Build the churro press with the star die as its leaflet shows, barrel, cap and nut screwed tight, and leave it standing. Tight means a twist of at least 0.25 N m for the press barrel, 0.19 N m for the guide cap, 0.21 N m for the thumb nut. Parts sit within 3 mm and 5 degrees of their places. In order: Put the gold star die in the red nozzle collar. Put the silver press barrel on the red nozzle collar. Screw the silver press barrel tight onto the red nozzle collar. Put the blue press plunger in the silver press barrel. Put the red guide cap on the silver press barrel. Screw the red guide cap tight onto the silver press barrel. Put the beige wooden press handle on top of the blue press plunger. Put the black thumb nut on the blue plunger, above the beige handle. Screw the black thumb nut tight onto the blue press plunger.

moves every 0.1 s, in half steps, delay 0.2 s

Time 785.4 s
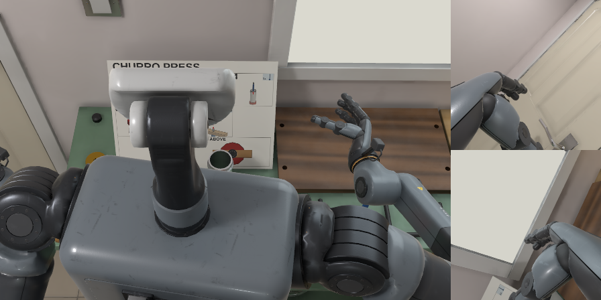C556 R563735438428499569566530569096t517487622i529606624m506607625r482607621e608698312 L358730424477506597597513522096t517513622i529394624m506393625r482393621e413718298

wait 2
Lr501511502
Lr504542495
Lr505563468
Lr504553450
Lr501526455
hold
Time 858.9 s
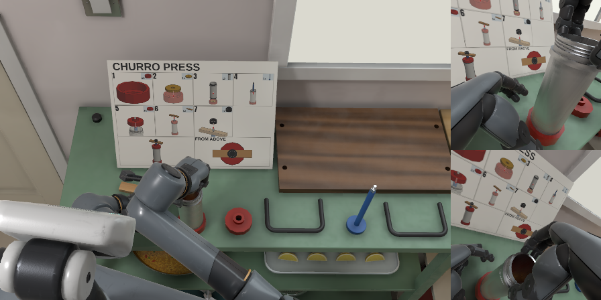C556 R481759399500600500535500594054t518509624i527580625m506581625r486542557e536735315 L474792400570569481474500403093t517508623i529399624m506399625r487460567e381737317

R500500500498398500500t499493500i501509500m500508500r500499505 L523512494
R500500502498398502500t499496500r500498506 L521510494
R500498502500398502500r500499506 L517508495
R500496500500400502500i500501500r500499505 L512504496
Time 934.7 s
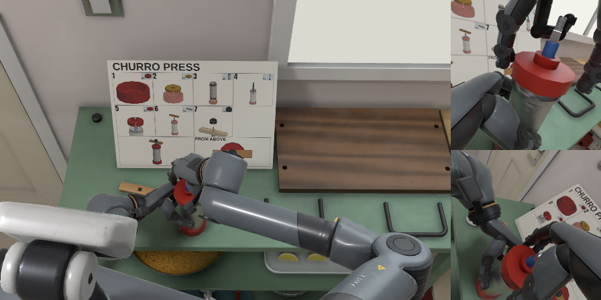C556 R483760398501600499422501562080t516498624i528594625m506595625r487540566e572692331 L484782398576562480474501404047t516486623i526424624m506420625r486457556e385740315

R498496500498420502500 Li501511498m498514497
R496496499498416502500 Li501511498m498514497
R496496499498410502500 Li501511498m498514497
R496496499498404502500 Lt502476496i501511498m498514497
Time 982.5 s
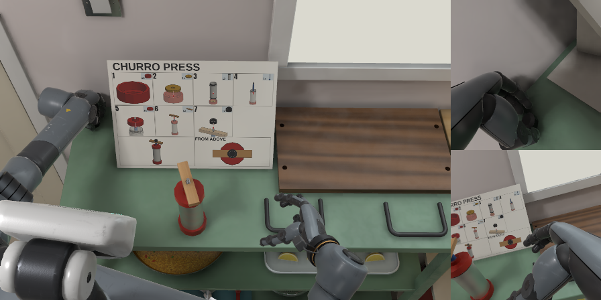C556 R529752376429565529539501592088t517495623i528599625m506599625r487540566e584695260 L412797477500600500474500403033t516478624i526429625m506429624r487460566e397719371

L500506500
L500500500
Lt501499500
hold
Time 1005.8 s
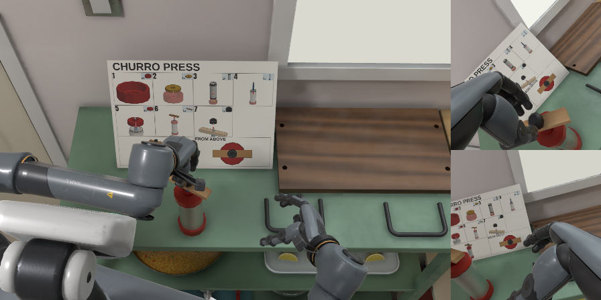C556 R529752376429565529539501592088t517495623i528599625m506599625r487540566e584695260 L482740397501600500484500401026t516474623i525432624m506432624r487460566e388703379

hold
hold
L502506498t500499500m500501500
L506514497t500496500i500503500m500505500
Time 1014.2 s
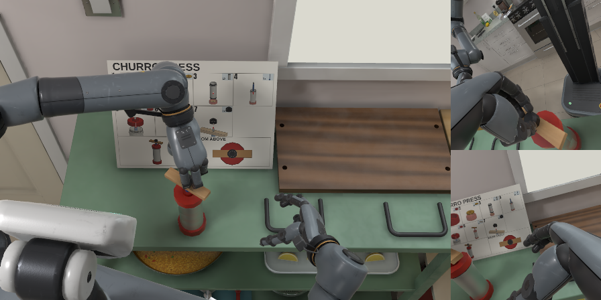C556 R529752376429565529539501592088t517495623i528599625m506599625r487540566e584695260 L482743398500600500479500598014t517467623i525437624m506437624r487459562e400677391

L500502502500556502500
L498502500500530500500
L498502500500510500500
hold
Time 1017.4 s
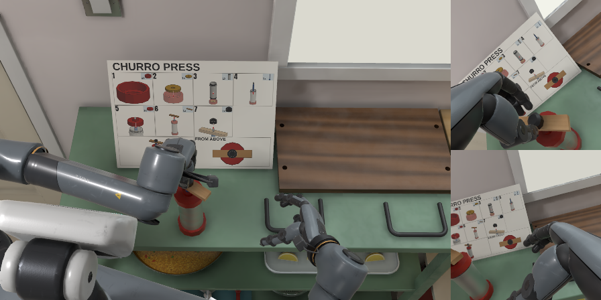C556 R529752376429565529539501592088t517495623i528599625m506599625r487540566e584695260 L482740397501600499495500400026t517474624i525432625m506432624r487460566e389697382

hold
L504506499t500496500i500504500m500502501e505496503
L506514497t500495500i499505500m500504501
L504518497500502500500m500505500
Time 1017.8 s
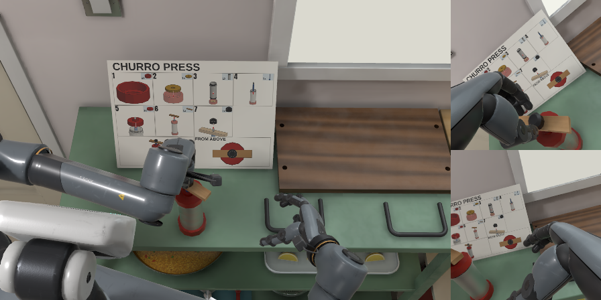C556 R529752376429565529539501592088t517495623i528599625m506599625r487540566e584695260 L482740397501600500496500400025t517473624i525433625m506432624r487460566e390697383

L500518498500506500500t500496499i500503499m500502499
L498510500500522500500t500499500m500503500
L498506498498542500500m500502500
L498506498498566500500t500499500m500500501e439458488
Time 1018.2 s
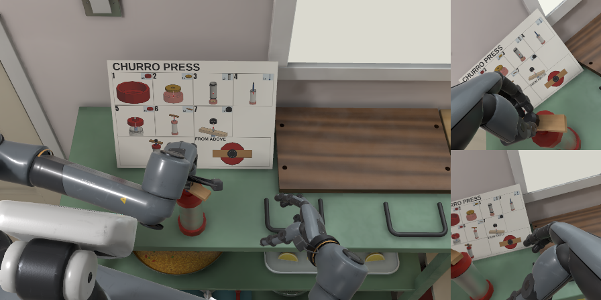C556 R529752376429565529539501592088t517495623i528599625m506599625r487540566e584695260 L483743397501600500488500401016t517469624i525437624m506436624r487460566e389697382

L496506499498588500500t500494498i500502500m500501499r500500499
L496506499498596500500t500493498r500500497
L496506499498598500500
L496504499498598500500i500503499m500502499r500500497e464430492
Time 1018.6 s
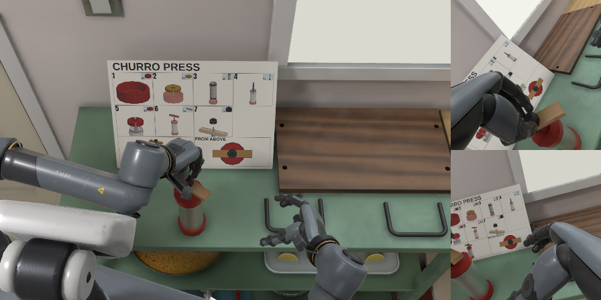C556 R529752376429565529539501592088t517495623i528599625m506599625r487540566e584695260 L483743396500600500435500424015t517468623i525437624m506436624r487460565e376686379

L496504501498594498500r500500497
L496504503498586498500e508428513
L496504503498576500500r500499498
L496502503500574500500
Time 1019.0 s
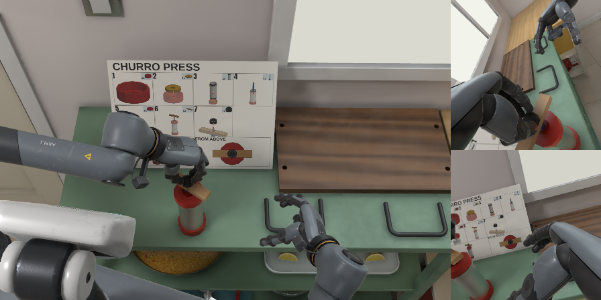C556 R529752376429565529539501592088t517495623i528599625m506599625r487540566e584695260 L482743396499600500401499484015t517468623i525437624m506436624r487460561e373671379

L498502502498576500500
Re502500500 L498502502498578500500e543502525
L500502500498586500500t500496499
L500502500498594500500
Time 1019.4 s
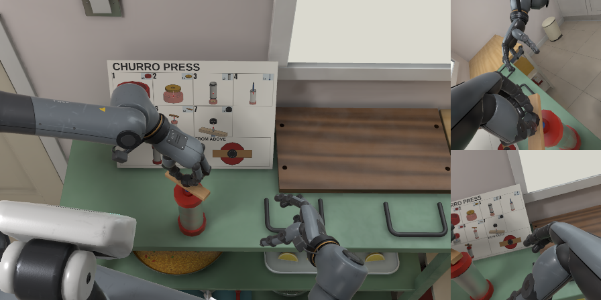C556 R529752376429565529539501592088t517495623i528599625m506599625r487540566e584695260 L481743397500600501408499539014t517467623i525437624m506436624r487459560e380667384

L500502500498598500500e578530530
L502502500498598500500
L502502500500598502500
L502502500500598502500e590512518
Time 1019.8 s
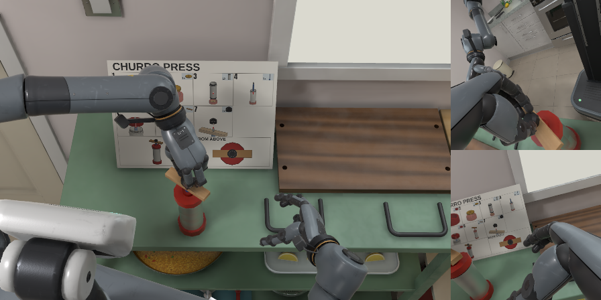C556 R529752376430565529539501592088t517495623i528599625m506599625r487540566e584695260 L481743397500600500456500590014t517467623i525437624m506436624r487459560e395673390

L502502502500584502500
L502502500500562502500
L500502500500538502500
hold
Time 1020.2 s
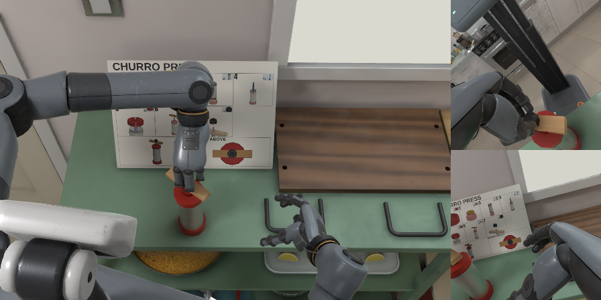C556 R529752376429565529539501592088t517495623i528599625m506599625r487540566e584695260 L482743398500600501515499599014t517467623i525438624m506436624r487459560e409675392

hold
L500488500500498500500
L500476500500492500500t500498500i500501500m500501500e492482501
L500480500500476500500t500501500i500499500m500500499e484486501
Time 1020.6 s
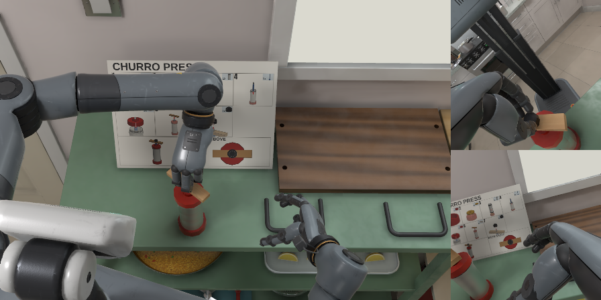C556 R529752376429565529539501592088t517495623i528599625m506599625r487540566e584695260 L482742398500600500521500598013t517467623i525439624m506436624r487459560e411675393

L498492498498458500500t500502500i500498500m500499500e467494497
L496498499500436498500t500503500i500497500m500498500e442492493
L496498501500416498500t500504500i500496500m500497500
L496498499500406500500t500505500i500496500m500497500r500501502
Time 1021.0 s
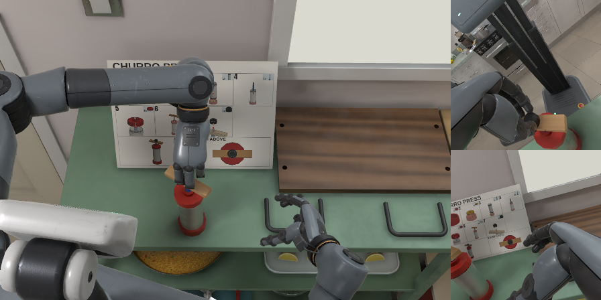C556 R529752376429565529539501592088t517495623i528599625m506599625r487540566e584695260 L482740398500600501490499599016t517468623i525437624m506435624r487459560e404672392

L498498498500404500500t500505500r500501504e417480477
L500500498500402498500i500498501r500501505
L500500498500404498500
L498500498500412498500r500500502e443464471
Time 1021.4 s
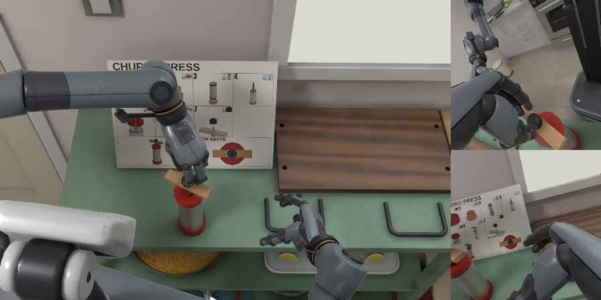C556 R529752376429565529539501592088t517495623i528599625m506599625r487540566e584695260 L481740398499600500426499568025t517473623i525433624m506432624r487460564e386668387

L498500498502420498500r500500501
L500500498502424498500r500500501
L501502496500428498500e466516479
L503502493500430498500e464562479
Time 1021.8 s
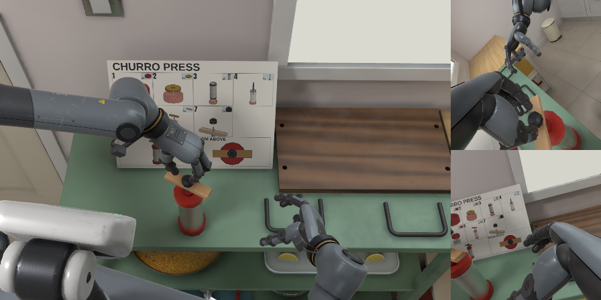C556 R529752376429565529539501592088t517495623i528599625m506599625r487540566e584695260 L481740397499600500401499511025t517474623i525432625m506432624r487460566e376662381

Re500500500 L501502496502422500500e470588479
L500502498502410500500
L502500500502404500500
L504500499504404499500
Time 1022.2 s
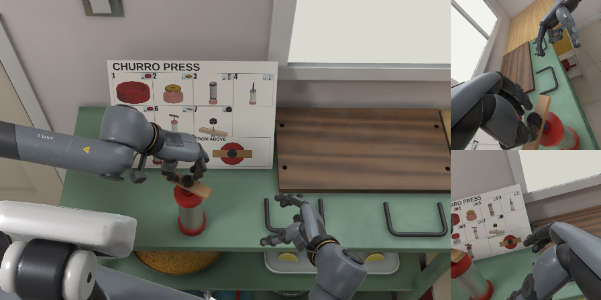C556 R529752376430565529539501592088t517495623i528599625m506599625r487540566e584695260 L481740396499600499411498453026t517474623i525432625m506432624r487460567e371676378

L506500499504402499500
L506500499502404500500
L502500500502418502500e575544524
L502500500502434502500e566522522
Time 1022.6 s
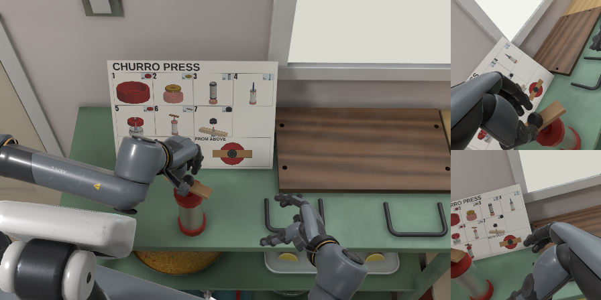C556 R529752376429565529539501592088t517495623i528599625m506599625r487540566e584695260 L482740396501600499464499407026t517474623i525432625m506432624r487460567e381691381

L502498500502460502500
hold
hold
L500506500i500503500m500501501
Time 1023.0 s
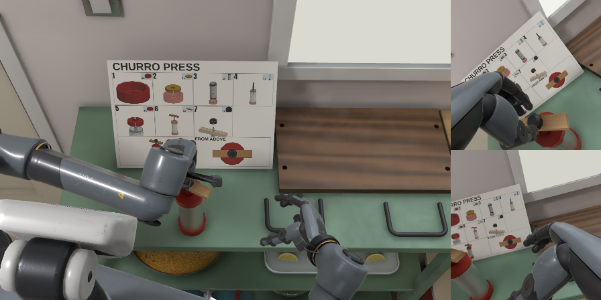C556 R529752376429565529539501592088t517495623i528599625m506599625r487540566e584695260 L483740396501600500495500400026t517474623i525432625m506432624r487460567e390694384

L502514500t500496501i500505500m500504501
L502518500
L500516500500504500500m500504500
L500510498500522500500t500497499i500503499m500503499
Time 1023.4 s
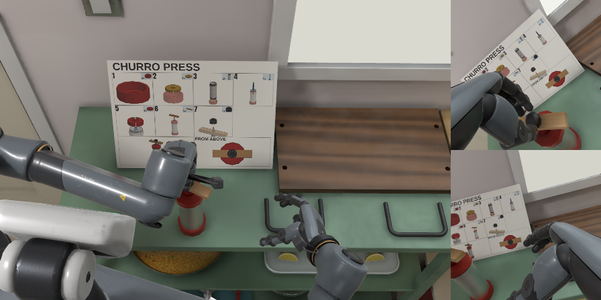C556 R529752376429565529539501592088t517495623i528599625m506599625r487540566e584695260 L483742396500600500495500400020t517472624i525436625m506435625r487460567e391695384

L498506498500542500500t500498500i500501500
L496506499498566500500m500501500e439458488
L496506499498588500500t500498500i500499500
L496506499498596500500
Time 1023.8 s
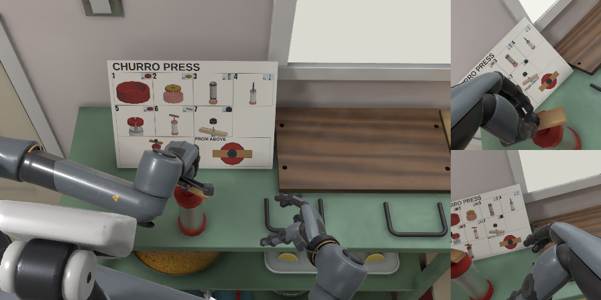C556 R529752376429565529539501592088t517495623i528599625m506599625r487540566e584695260 L483743396500600500466500406017t517470624i525438625m506437624r487460567e383690382

L493504497498598500500t500498499
L496504499498596500500e466434489
L496504501498590498500
Re500500502 L496504503498582498500i500501500m500501500e510430511
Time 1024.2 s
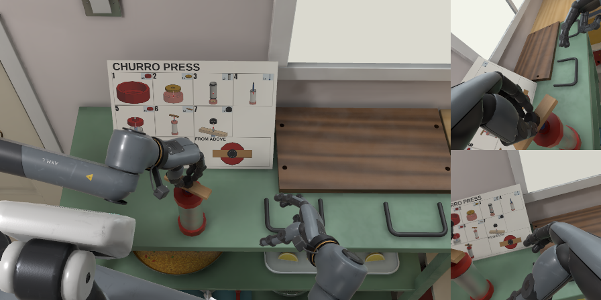C556 R529752376429565529539501592088t517495623i528599625m506599625r487540566e584695260 L482743396499600501412500452016t517469624i525437624m506437625r487460567e372677378

L496504503498574500500
L497504505498570500500m500501500
L498502502498572500500
L498502500500576502500
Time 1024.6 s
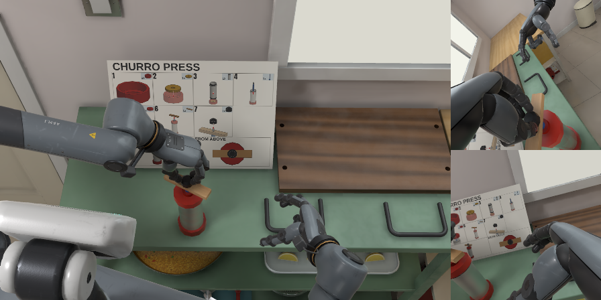C556 R529752376429565529539501592088t517495623i528599625m506599625r487540566e584695260 L482743397500600500400500508016t517469623i525437624m506437625r487460567e376665381

L498502500498580502500i500502500m500501500
L500502500498590500500
L500502500498596500500
L500504500498598502500t499498500
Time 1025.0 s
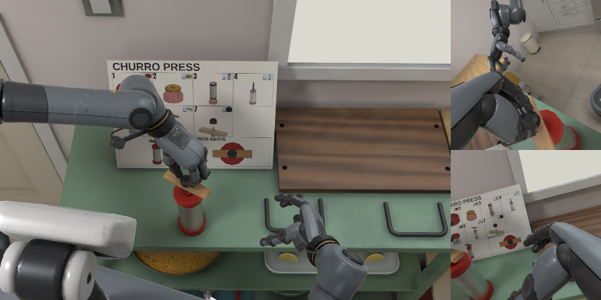C556 R529752376430565529539501592088t517495623i528599625m506599625r487540566e584695260 L481743397500600501423500564016t517469623i525437625m506438625r487460567e385669387

L502504500498598502500e587518524
L502502500500598502500
L500502500500590502500
L500502502500570502500
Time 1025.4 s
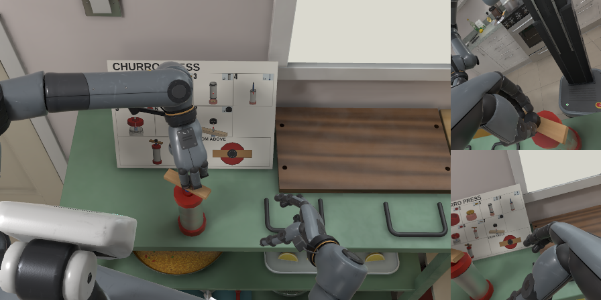C556 R529752376430565529539501592088t517495623i528599625m506599625r487540566e584695260 L482743397500600500486500599015t516469624i525437625m506438625r487460567e403674392

L500502502500544502500
L498502500500520502500
L498502500
hold
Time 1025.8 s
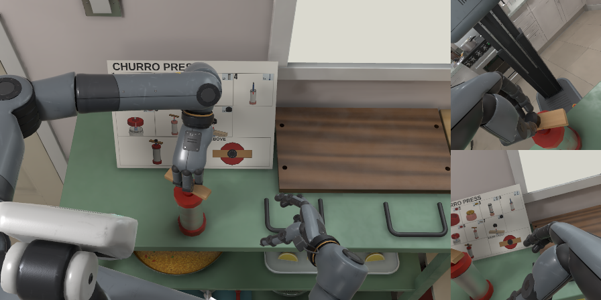C556 R529752376429565529539501592088t517495623i528599625m506599625r487540566e584695260 L482743398500600500521500598015t516469624i525437625m506438625r487460567e411675393

hold
L498488500500498500500t500503500i500497500m500495500e496486501
L496476501500492500500t500506500i501495500m500493500
L498480502500476500500m500493500
L498494500500458500500m500497500
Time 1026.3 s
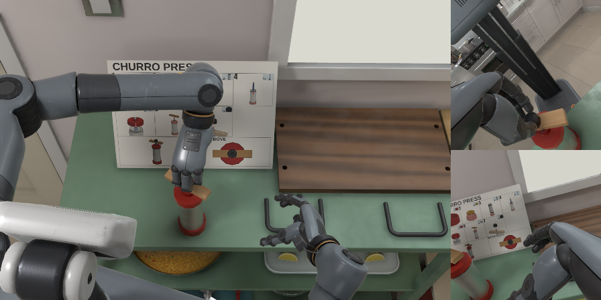C556 R529752376429565529539501592088t517495623i528599625m506599625r487540566e584695260 L482742398500600500520500598017t516470624i525436625m506436625r487460567e410673393

L498500498500436500500
L496498501500414498500m500501500e427490488
L496500501500406498500
L496500499500404500500
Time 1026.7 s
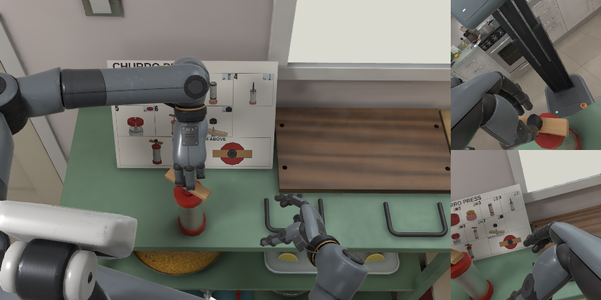C556 R529752376429565529539501592088t517495623i528599625m506599625r487540566e584695260 L482740398499600500481500598027t516475624i525432625m506431625r487460567e399672391

L497500496500404500500e421474472
L500500498500406498500
L500500500502412498500
L498500498502418498500
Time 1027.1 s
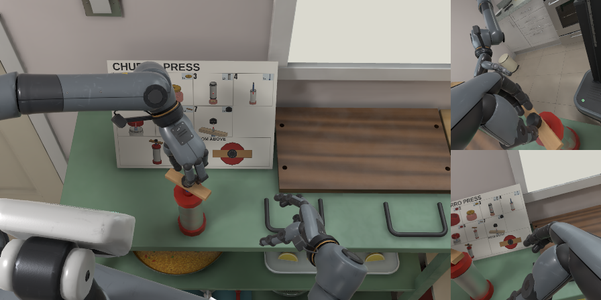C556 R529752376429565529539501592088t517495623i528599625m506599625r487540566e584695260 L481740397499600500421499561027t516475624i525432625m506432625r487460567e383667385

L500498498502424498500
L501500496500428498500
Re502500500 L503502493500430498500e468548479
L501502496500422500500e470594477
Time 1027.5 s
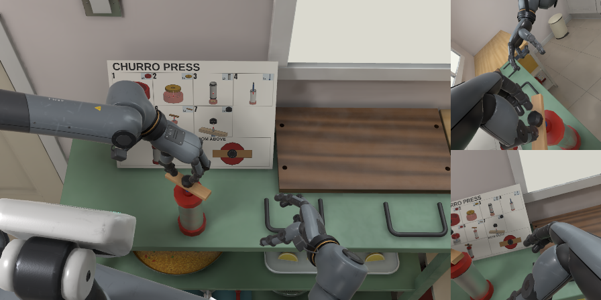C556 R529752376429565529539501592088t517495623i528599625m506599625r487540566e584695260 L481740397499600500400499505027t516475624i525432625m506432625r487460567e374663380

L500502498502410500500
L502500500504404499500
L504500499504404499500
L506500499502402500500e556562521
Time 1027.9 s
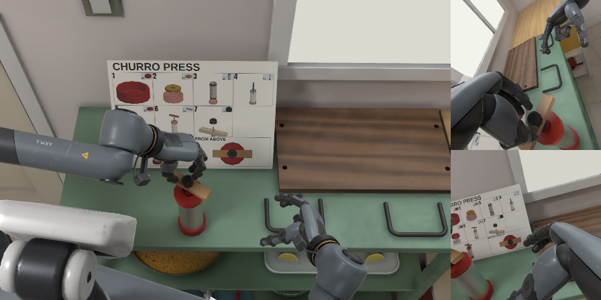C556 R529752376430565529539501592088t517495623i528599625m506599625r487540566e584695260 L481740396499600499416499446027t516475624i525432625m506432625r487460567e372681377

L506500499502404500500
L504498501502416502500e575544526
L502500500502434502500e566524522
L500500500502462502500
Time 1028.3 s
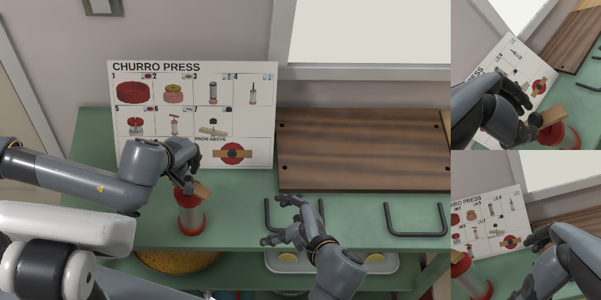C556 R529752376429565529539501592088t517495623i528599625m506599625r487540566e584695260 L482740396501600499472499404027t516475624i525432625m506432625r487460567e385693382

L500498500502486502500
hold
hold
L502508498t500498500i500502500m500502500
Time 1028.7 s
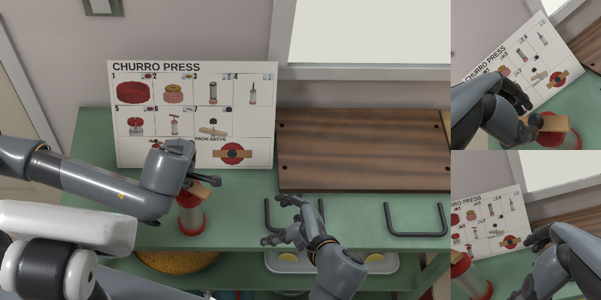C556 R529752376429565529539501592088t517495623i528599625m506599625r487540566e584695260 L482740397501600500496500400027t516475624i525432625m506432625r487460567e390694383

L504514497t500494500i500505500m500505500
L504516499498502500500m500505500
L502516500500506500500t501491498i500505499m500504499r500500499
L498512500500522500500t502487496i499507498m500506498r500500497
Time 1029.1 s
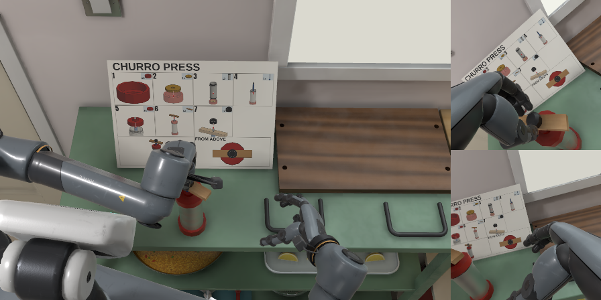C556 R529752376429565529539501592088t517495623i528599625m506599625r487540566e584695260 L483742396501600500495500400020t516472624i525435625m506435625r487460567e390695383

L498506500500540500500t501500500i500501500m500501500r500500501
L498506498498566500500t500499500i500501500m500501500r500500501e441460487
L496506499498588500500t500496499i500503499m500503499r500499500
L494506499498598500500m500502499r500500497
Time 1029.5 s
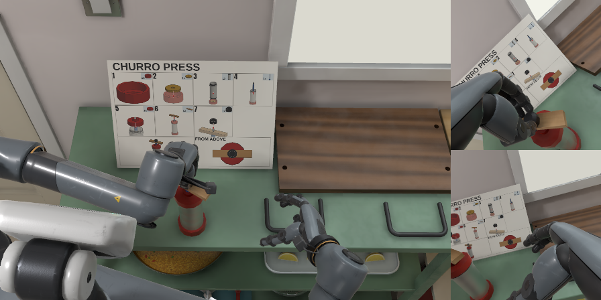C556 R529752376429565529539501592088t517495623i528599625m506599625r487540566e584695260 L483743396500600500473501404015t517468623i525437625m506437624r487460566e383691382

L494504499498598500500e448434482
L496504499498594500500r500500497
L496504501498590500500
L496504503498584498500r500499498e508430511
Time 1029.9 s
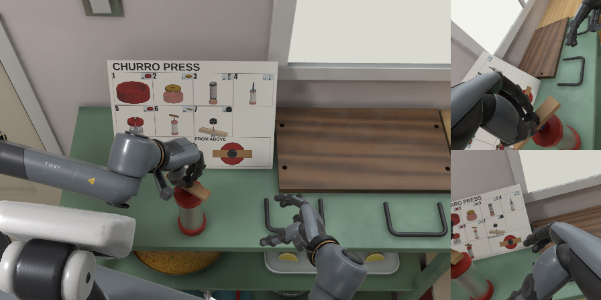C556 R529752376429565529539501592088t517495623i528599625m506599625r487540566e584695260 L482743396499600500417500445014t517468623i525438624m506437624r487460564e372677378

L496504503498574498500
L497504505500570500500
L496502503500572500500
L498502500498574502500e536518520
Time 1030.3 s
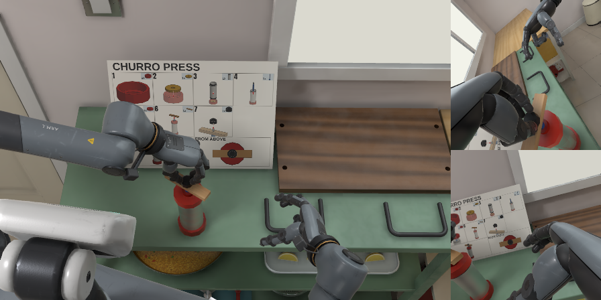C556 R529752376429565529539501592088t517495623i528599625m506599625r487540566e584695260 L482744396500600500400500502014t517468623i525438624m506437624r487459561e376665381

L500502500498580502500
L498502500498590500500
L500502502498596500500
L500502500498598502500e584524529
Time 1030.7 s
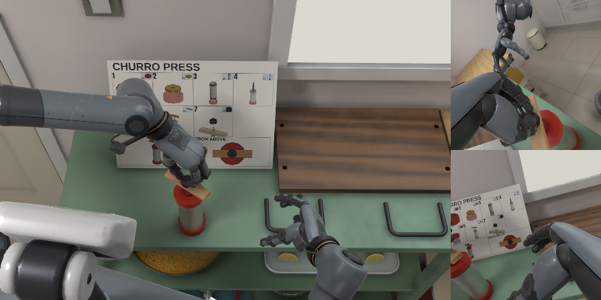C556 R529752376430565529539501592088t517495623i528599625m506599625r487540566e584695260 L481744397500600501417499556014t517467623i525438624m506437624r487459561e385670386

L502502500498600502500
L502502502500600502500e590508520
L502502502500590502500
L500502500500568502500
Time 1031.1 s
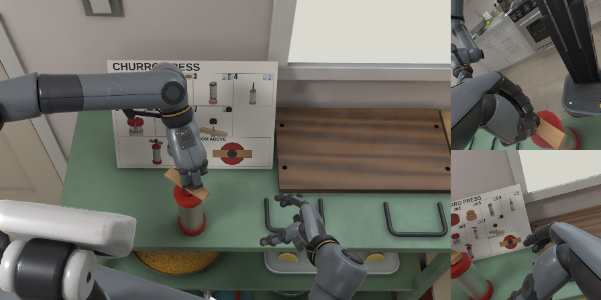C556 R529752376429565529539501592088t517495623i528599625m506599625r487540566e584695260 L482744397500600500477500597014t517467623i525438624m506437624r487459561e403674392

L500502500500544502500
L498502500500522502500
hold
Lt499496499i500501500
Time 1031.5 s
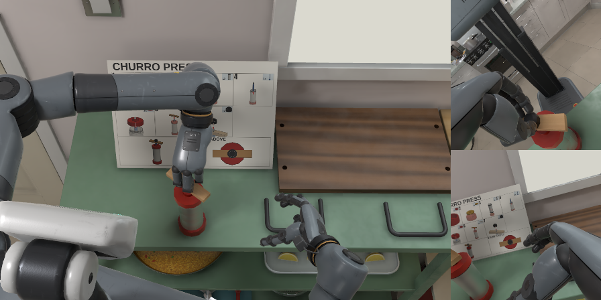C556 R529752376429565529539501592088t517495623i528599625m506599625r487540566e584695260 L482744398500600500521500598013t517467623i525439624m506437624r487459561e411675393

hold
L500496500500498500500t499498500
L498482500500496500500t501500500i500500499m500501500
L498476500500486500500t501501500i500499500m500499500
